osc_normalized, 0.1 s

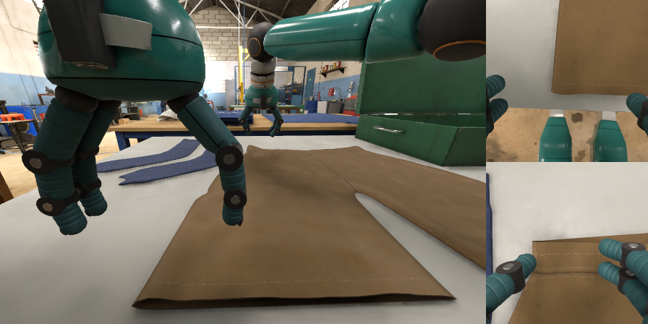R 735 -55 76, 45 -5 -89, 0 -100 5, 55, tips 0 -36 145, 12 36 147, -12 36 147. L 311 72 84, 0 2 -100, 1 -100 -2, 108, tips 0 63 146, 12 -62 147, -12 -62 147. Base. Head 0 20. Camera 186 0 171, 94 0 -34, 0 -100 0

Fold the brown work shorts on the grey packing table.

[0.005, 0.009, -0.013, -0.019, 0.014, -0.013, 0.14, 0.000, 0.000, 0.000, 0.000, 0.000, 0.000, 0.000, 0.000, 0.000, 0.000, -0.011, -0.012, 0.000, 0.000, 0.000, -0.59, 0.000, -0.031, 0.001, 0.000, 0.010, 0.000, 0.000, 0.010, 0.000, 0.000, 0.000, 0.000, 0.000, 0.000]
